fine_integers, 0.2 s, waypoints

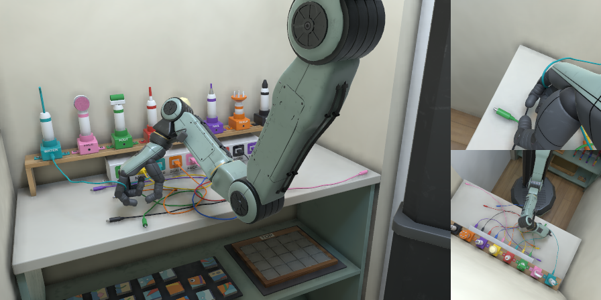R 566 -18 39, -19 15 -97, 63 78 0, 7, tips 22 38 128, 23 77 131, 8 52 90, -14 48 80. Base. Camera -130 632 533, 52 -78 -35, -84 -55 -2
56554,-1824,3902,-9711,-27386,-1151,747,2194,3782,12842,2333,7654,13112,822,5224,9040,-1352,4844,8007,0,0,0

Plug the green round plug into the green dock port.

55285,-714,2817,-9910,-27404,-1209,762,2184,3795,12842,2336,7617,13062,721,5227,9029,-1351,4841,8039,3,1,1
